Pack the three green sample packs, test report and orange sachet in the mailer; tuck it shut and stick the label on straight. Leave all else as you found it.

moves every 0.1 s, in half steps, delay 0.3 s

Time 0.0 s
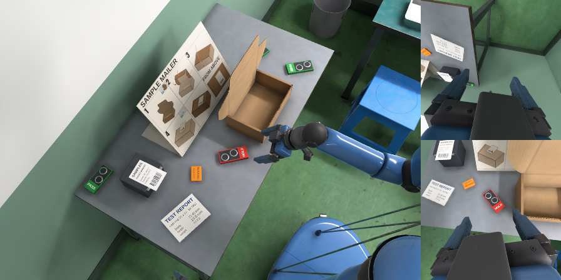C564 R539801392440578520528498596094e647771353 L464796277468589532443509419094e558769266

hold
R507492509 L500492500495506506500
R518480522500500500482 L498478498491516513482
R532466541498498498500 L498468498482530522500
R546454559496498496500 L496460498471540529500
R553448568497498494500 L496458498464544533500
R555444570497496494500 L496458498460546532500
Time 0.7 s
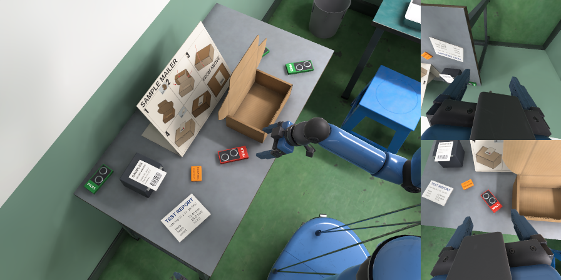C564 R541798395440578519528498596081e648771352 L464793276465588530435500424083e559769266

R550446565498496496500 L496460498457546528500
R542454557498498496500 L496460496455544526500
R533466546498500496500 L497462494456538522500
R525474533 L496464496458534516500
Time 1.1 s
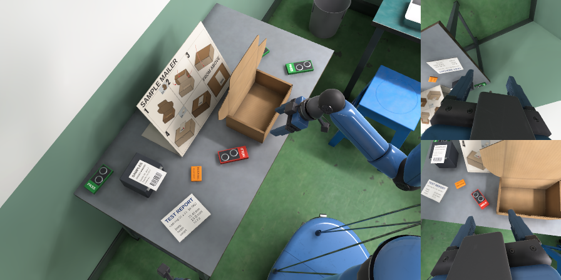C564 R553786410442580515525500597076e644771353 L463784276452586520418465455076e562770267

R514484518500500498500 L498470498467526509500
R505494507 L500476498477518506500
L498486498486510503500
R500500500
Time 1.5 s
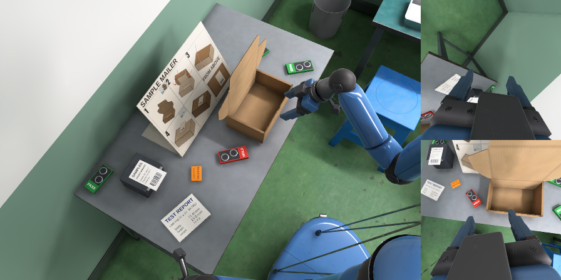C564 R560779419444581514525500597076e639771358 L462775275444583507417444495076e563770268

hold
hold
hold
L502498500 B501500499
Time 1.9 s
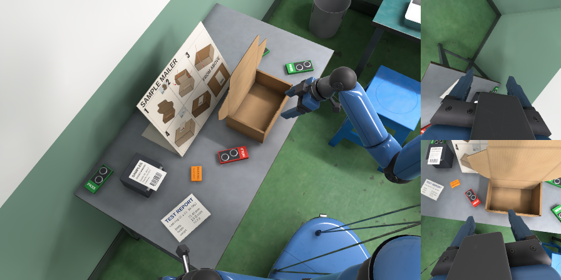C564 R560779419444582515525500597076e638771359 L462773275443582503418443505076e561770269

B505499497
L500500500 B510497494
B514495491
B519494488
B523493485
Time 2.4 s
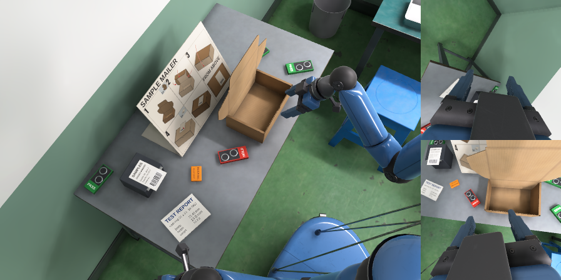C564 R560779420444582515525499597076e638771360 L462773276443582504418443505076e561770270

B526491482
B529490480
B532490479
B534489477
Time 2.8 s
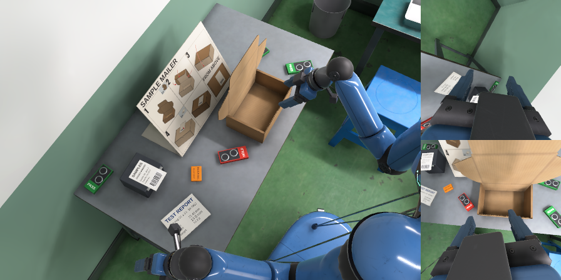C564 R559779431445582517529500596076e635771366 L455773291443582506418443508076e555770279

B536488476
B538488475
B538488474
B538487474
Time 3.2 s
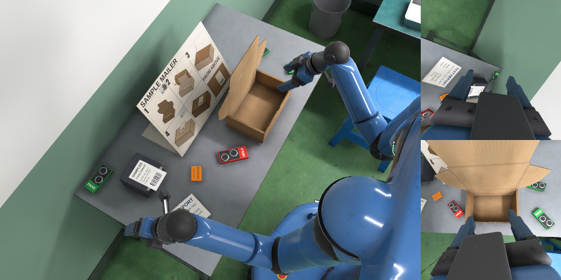C564 R560779448446582521536500593076e631771377 L446773316444582510419443514076e545770296

B537488475
B536488477
B534489478
B532490479
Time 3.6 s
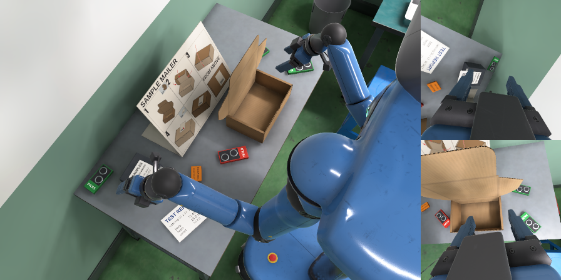C564 R561779465448582525542500591076e628771392 L439773341445582513420443520076e535770317

B528491480
B525492483
B522493486
B518494488
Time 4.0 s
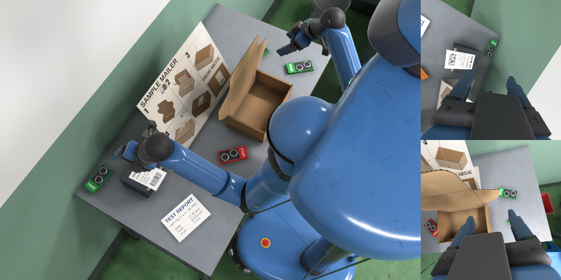C564 R564779483450582528549500587076e625771405 L433773368446582517422443525076e527770337

B513496491
B508498494
hold
hold
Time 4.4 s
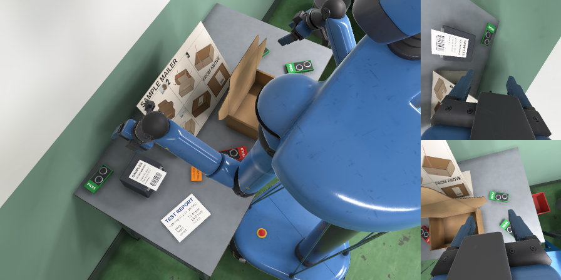C564 R567779495451582531553500585076e624771413 L430773387447582520423443529076e523770350

hold
hold
hold
hold
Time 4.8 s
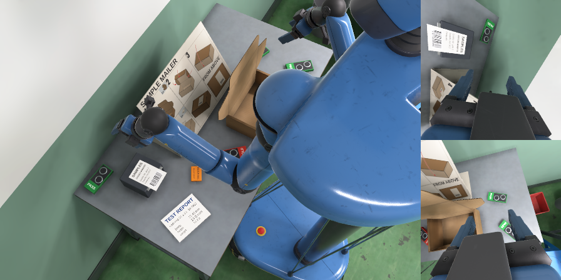C564 R568779496451582531553500584076e624771415 L430773389447582520423443530076e523770353

R500502502 L500502502
R500510500e500510500 L500510500e500510500
R500524498e500526500 L500524498e500526500
R500536498e500538500 L500536498e500538500
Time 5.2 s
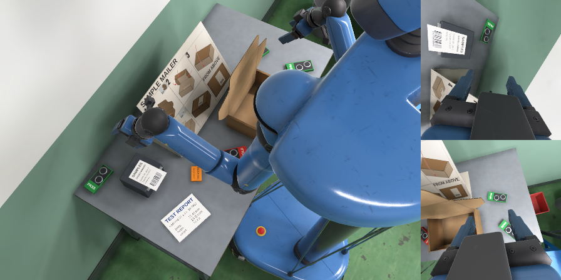C564 R568779496452582531554500584076e624771415 L430773389447582520423443530076e523770353

R500546500e502542496 L500546500e504542498
R500550500e503540494 L500550500e506542499
R500544500e500540498 L500544500e502540498
R500538500e500540502 L500538500e500540500
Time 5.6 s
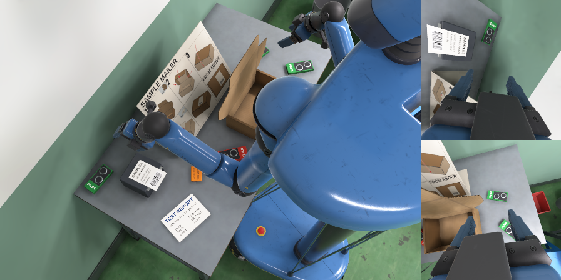C564 R568786496451582531553500584076e624776414 L430779389447582520423443530076e523775353

R500538500e500540500 L500540500e500540500
R500538500e500540500 L500540500e500540500
R500540500e500540500 L500540500e500540500
R500538500e500540500 L500538500e500540500
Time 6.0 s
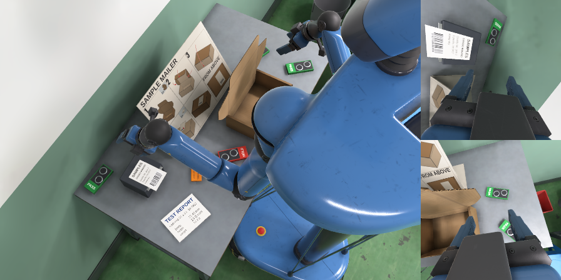C564 R568796496451582531553500584076e624785414 L430790389447582520423443530076e523784353

R500538500e500540500 L500538500e500540500
R502538500e500540500 L502538500e500540500
R502532500e498540504 L502530500e496540502
R500518500e497532508 L500518498e492532503
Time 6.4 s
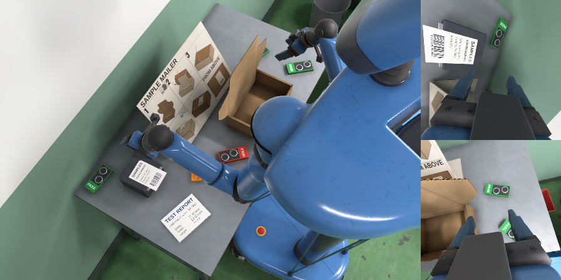C564 R568805496451582531554500584076e624794414 L430799389447582520423443530076e524793353

hold
L500500500
hold
hold
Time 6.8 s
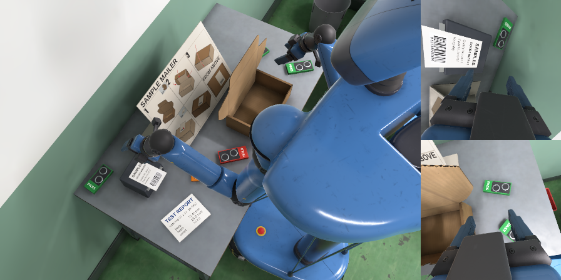C564 R568810496451582531554500584076e624803415 L430804389447582520423443530076e523801353

hold
L494500499494506501500
L488500499487514505500
L480500498479522508500
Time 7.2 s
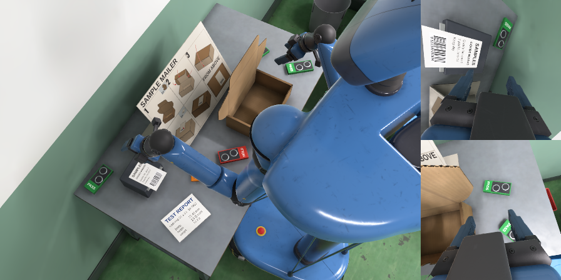C564 R568810496451582531554500584076e624803415 L430804389447582520423443530076e523801353

L476502496471530511500
L470500497463538512500
L466500497456546514500
L466502495453550511500
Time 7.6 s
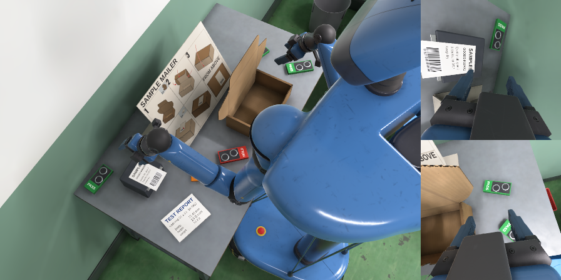C564 R568811496451582531553500584076e624803415 L427804388446582517431445546076e521801354

L468502495451550511500
L472502495449548509500
L472504495449548507500
L472506495449548503500
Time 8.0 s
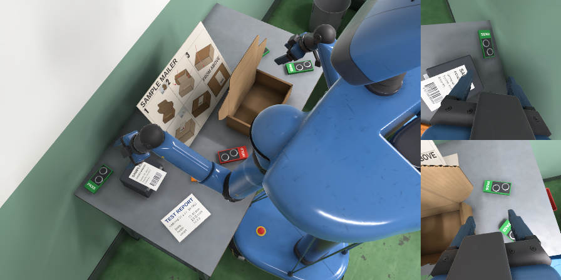C564 R568811496451582531553500584076e624803415 L420805387443582510455459579076e516800356

L474508495448548501500
L476510496448548499500
L476510496448548497500
L479510494450548495500
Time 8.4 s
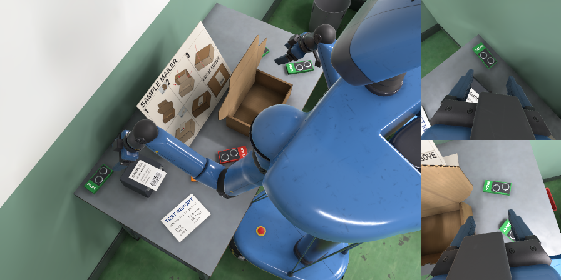C564 R568811496451582531554500584076e624803415 L413806386441581498495499600076e512798359

L479512494450548493500
L478512496449548491500
L480512496449548489500
L480514496449548485500
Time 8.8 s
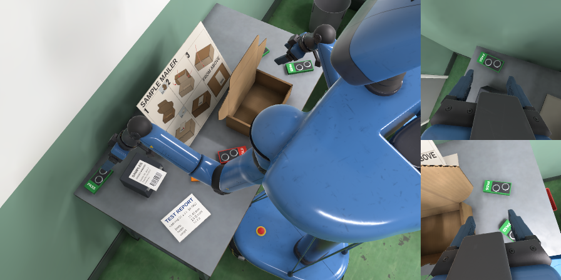C564 R568811496452582531554500584076e624803415 L409808385442580489528532591076e508797361

L480516496450548483500
L480514496452546481500
L482516496452546479500
L482516496452546477500
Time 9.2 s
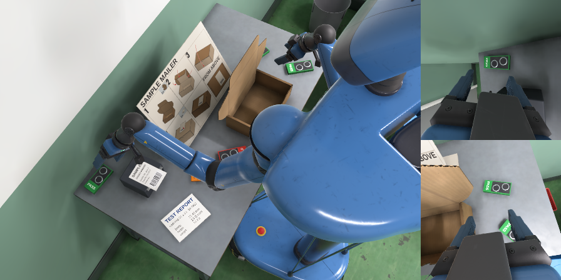C564 R568811496451582531554500584076e624803415 L403812384444580478564559550076e504794364

L483518494454546475500
L480518496455548473500
L480520496457546471500
L480520496459544470500
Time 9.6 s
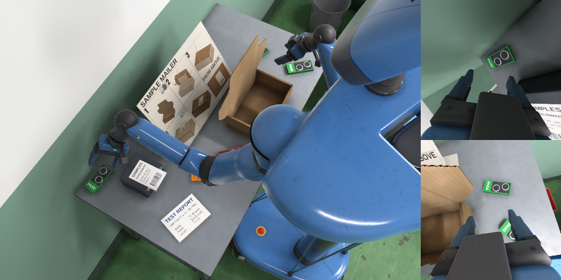C564 R568811496451582531553500584076e624803415 L400815383447579469582557507076e499792367

L480520496461544470500
L482520496467538472500
L486516499474530477500
L490510499484520484500
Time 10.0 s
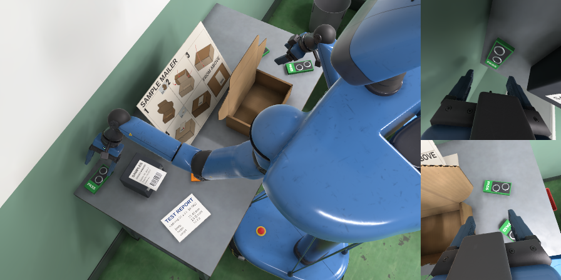C564 R568811496451582531554500584076e624803415 L394820382453578459585528456076e493788370

L494506499489512491500
L496504500493508493500
L496504500495508493500
hold
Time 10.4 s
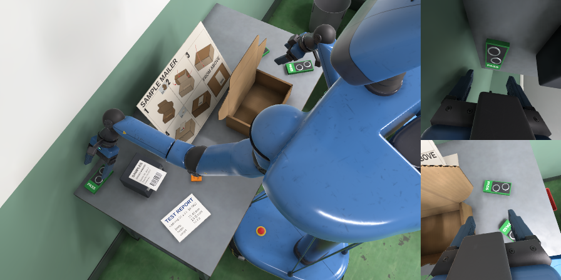C564 R568811496452582531553500584076e624803415 L392824382457578455577506437076e488784372

hold
hold
L499522494500502500500
L493544487
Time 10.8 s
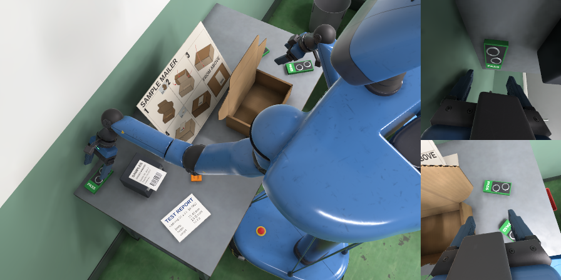C564 R568811496452582531553500584076e624803415 L391824382458578454574500433076e487783373

L491552485500502500500
L490550485
L491542487
L495530493
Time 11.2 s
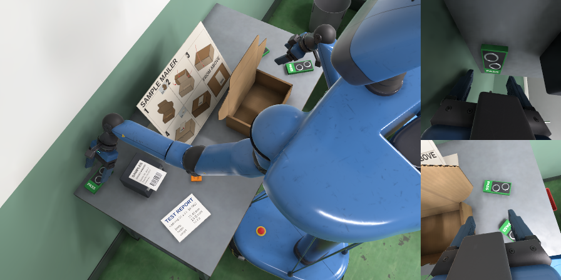C564 R568811496451582531553500584076e624803415 L390829380457578454573500432076e487783372

L498516498
L500504498
hold
L500502498500500500466
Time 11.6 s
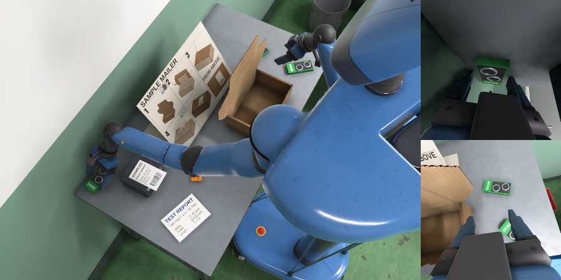C564 R568811496452582531553500584076e624803415 L388839378457578454573500432076e485782371

hold
hold
hold
hold
hold
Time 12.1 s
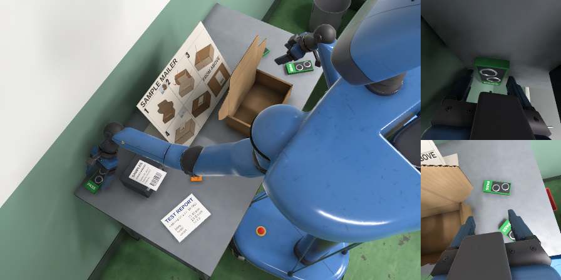C564 R568811496451582531554500584076e624803415 L388839378457578454573500432076e485782371

L500498500
L500484500500502500492
L498466500
L500454500
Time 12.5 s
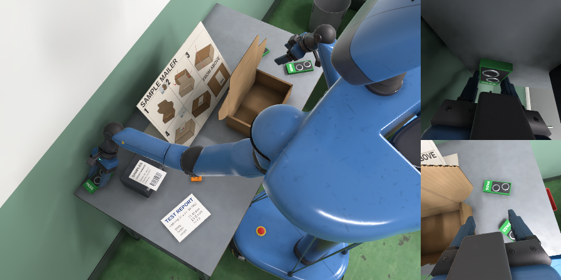C564 R568811496451582531553500584076e624803415 L388839378457578454573500432049e485782371

L500452500
L500462500
L500472498
hold
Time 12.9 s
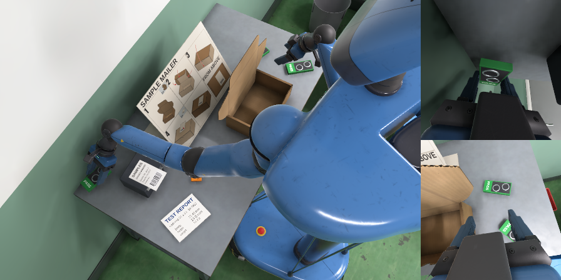C564 R567811496452582531553500584076e624803415 L388833378456578455572500431049e486783371

L500496500
hold
hold
L491500473
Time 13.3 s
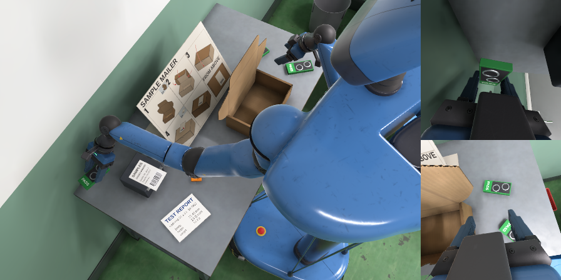C564 R568811496452582531553500584076e624803415 L388827377457578454572500431049e486783371

L481500446
L475500427
L474498423
L479498435
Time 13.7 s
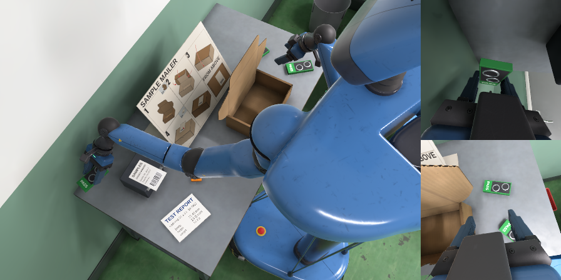C564 R568811496451582531554500584076e624803415 L387827375456578454572500431049e486783370

L484500456
L494498479
L498498496
hold
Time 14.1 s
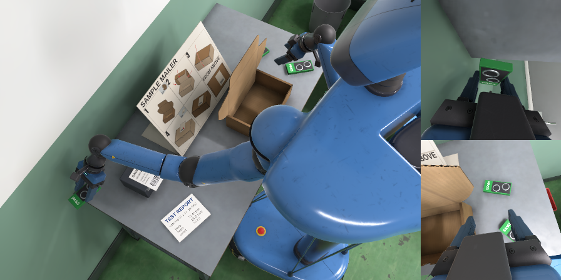C564 R568810496451582531553500585076e624803415 L382827359457578455572500431049e484783363

hold
hold
B498497503
B495490507
B492482512
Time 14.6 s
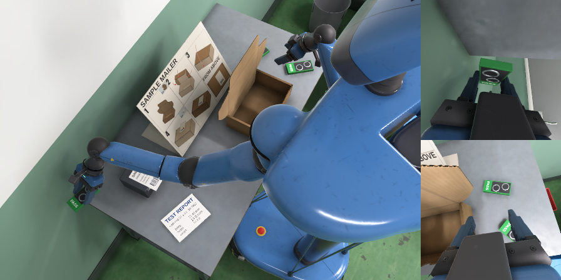C564 R568811496451582531554500584076e624803415 L381827357457578454572500431049e483783362

B490476517
B487470521
B485464525
B483460529
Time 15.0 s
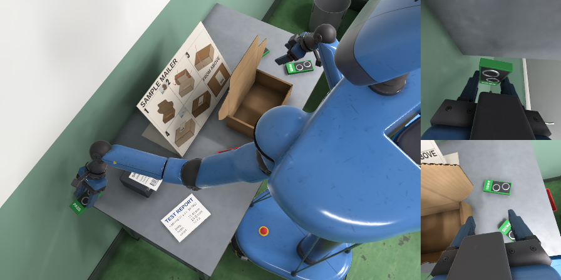C564 R568811496451582530552499585076e627803416 L384828354458578454573500432049e488783361

L502498500 B482456532
B481452534
B480450536
B479449537
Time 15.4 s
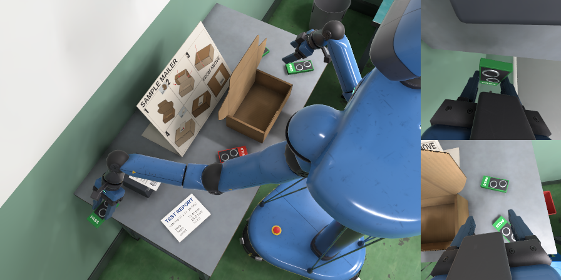C564 R574811498449582527546500589076e639803422 L400827343461578451578500438049e505783356

B479449536
B479449536
B480451535
B481455533
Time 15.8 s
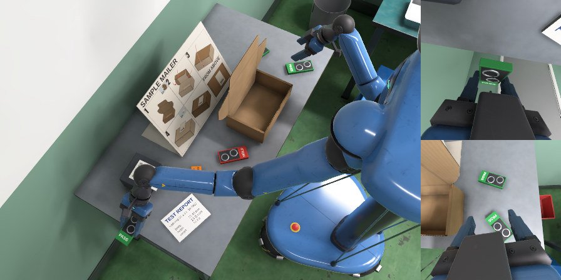C564 R583811501446582520535500594076e655803433 L430827326467578446585500448049e529783353

B482458530
B484462527
B486467524
B489474519
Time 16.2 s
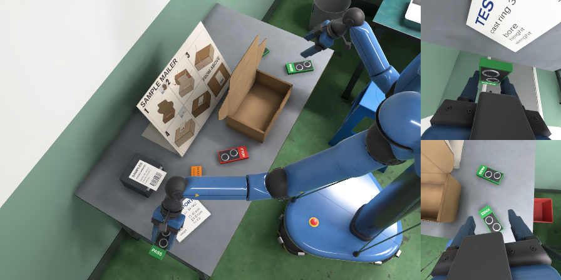C564 R592811505444582514525500597076e670803445 L458827315473578443590500457049e553783351

B492480514
B494487510
B497494505
hold
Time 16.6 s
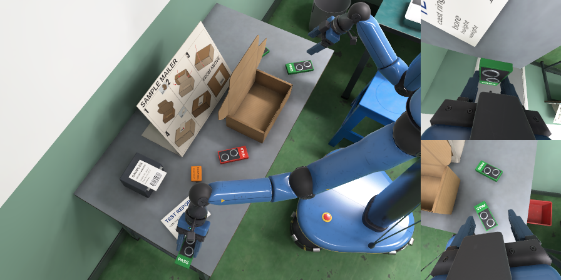C564 R597811508443582510517500599076e679803454 L477826309477578441593500464049e570783352

hold
hold
hold
hold
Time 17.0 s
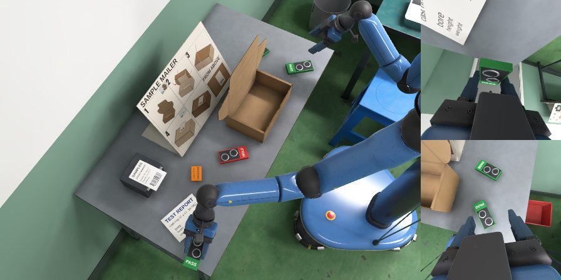C564 R598811509443582509515500599076e681803457 L482827307478578441594500466049e574783353

R493518491500488500500 L506492517503496510500
R482536480500476500500 L513486533510492523500
R476546475500468500500 L520478556516486538500
R476546475500466500500 L526470577525480547500
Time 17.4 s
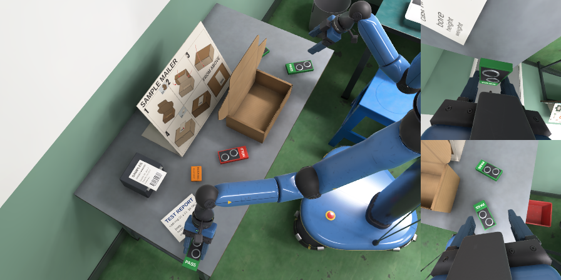C564 R597811509443582509515500599076e681803456 L482827307478578441594500466049e574783353

R482538480500472500500 L531466588533476550500
R488528485498480500500 L533464592539474548500
R493514491 L531466592546472545500
R498504498500498500500 L531468590550472541500
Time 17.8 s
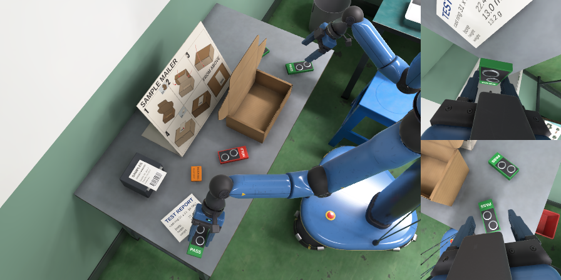C564 R593819505443582498496500600076e681803457 L485823317466577446594524475049e586792357

L531468588555472536500
L531468588557474530500
L531470588558474526500
L533472590562472520500
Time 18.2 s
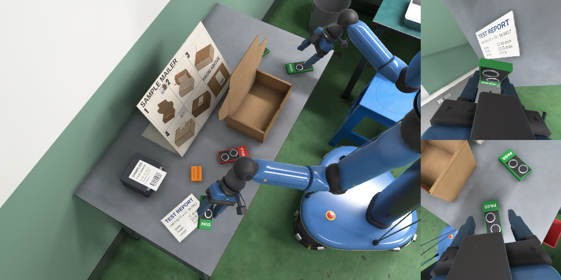C564 R591824502444582491484500599076e680803457 L492815337447575461580559507049e600798360

L533474590565474515500
L533476590563474511500
L535480590564474505500
L537482592566476499500
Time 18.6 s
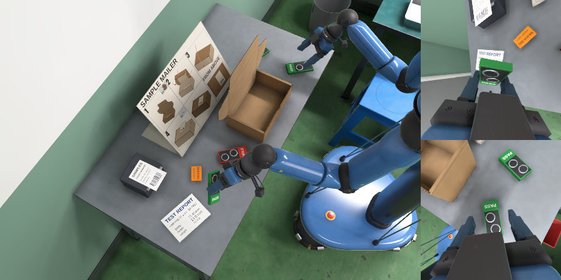C564 R591824502444582491484500599076e680803457 L500808359435574484557561555048e609801362

L537486592567476491500
L539490592566476485500
L540492595562476480500
L540494595561478474500
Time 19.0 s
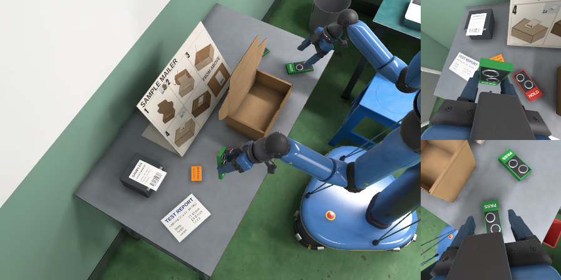C564 R591824502444582491484500599076e680803457 L507803377432573504542534584048e615802363

L540498595560478468500
L542500597556478464500
L544504597553480457500
L546508597549480453500
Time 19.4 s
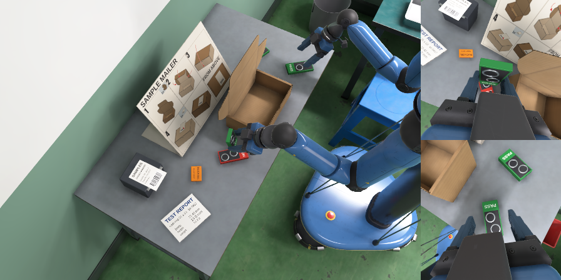C564 R591824502444582491484500599076e680803457 L517801400439573531523479595048e617802364

L546510597544480448500
L548514597538482444500
L550518598532484439500
L550522598527484436500
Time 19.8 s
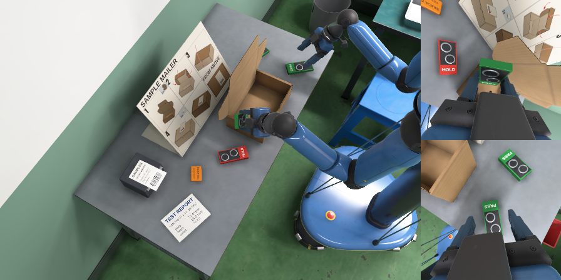C564 R591824502444582491484500599076e680803457 L527802421455573552494440580048e616802366

L548530595517484433500
L549538591509484433500
L546550581501484432500
L541560567493486433500
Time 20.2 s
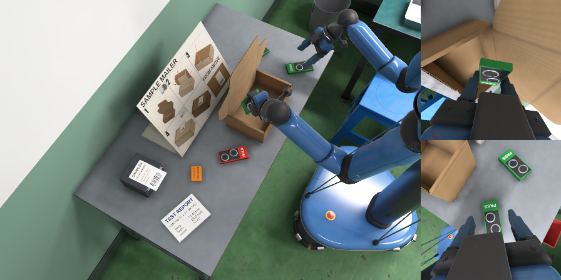C564 R591824502444582491484500599076e680803457 L537806443480573566455434560048e611800370

L530554543484488440500
L518542520477492449500
L511540507478496464500
L508544503484500476500
